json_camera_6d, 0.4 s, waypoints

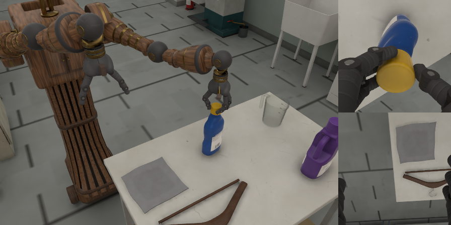R -220 -64 952, 2 77 64, 87 -33 37, 126, tips 0 -75 145, 23 74 147, 0 74 147, -23 74 147. L 210 -22 1245, 1 78 62, -97 -14 19, 41, tips 0 32 144, 23 -6 147, 0 -27 146, -23 -22 146. Camera 1049, -2 -77 -64
{"right": {"position": [-0.220, -0.064, 0.952], "rotation": [-0.496, -0.548, 0.674, 0.868, -0.329, 0.371], "gripper": 0.126, "thumb": [0.000, -0.075, 0.145], "index": [0.023, 0.074, 0.147], "middle": [0.000, 0.074, 0.147], "ring": [-0.023, 0.074, 0.147]}, "left": {"position": [0.210, -0.022, 1.245], "rotation": [-0.233, 0.608, -0.759, -0.972, -0.136, 0.190], "gripper": 0.041, "thumb": [0.000, 0.032, 0.144], "index": [0.023, -0.006, 0.147], "middle": [0.000, -0.027, 0.146], "ring": [-0.023, -0.022, 0.146]}}

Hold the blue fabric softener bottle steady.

{"right": {"position": [-0.221, -0.065, 0.953], "rotation": [-0.497, -0.548, 0.673, 0.868, -0.329, 0.372], "gripper": 0.126, "thumb": [0.000, -0.075, 0.145], "index": [0.023, 0.074, 0.147], "middle": [0.000, 0.074, 0.147], "ring": [-0.023, 0.074, 0.147]}, "left": {"position": [0.209, -0.022, 1.246], "rotation": [-0.234, 0.611, -0.756, -0.972, -0.136, 0.191], "gripper": 0.027, "thumb": [0.000, 0.011, 0.138], "index": [0.023, -0.003, 0.146], "middle": [0.000, -0.010, 0.142], "ring": [-0.023, -0.007, 0.141]}}
